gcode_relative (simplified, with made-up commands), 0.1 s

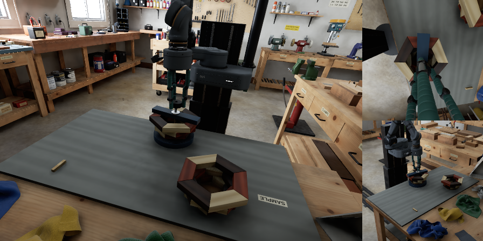R 409 -61 171, -1 4 -100, 78 63 2, 42. Base. Camera 1058 161 459, -85 -26 -47, -33 94 8

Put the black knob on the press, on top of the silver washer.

G91 G1 X0.1 Y0.0 Z-2.2 A0.0 B0.0 C0.0 S33.4
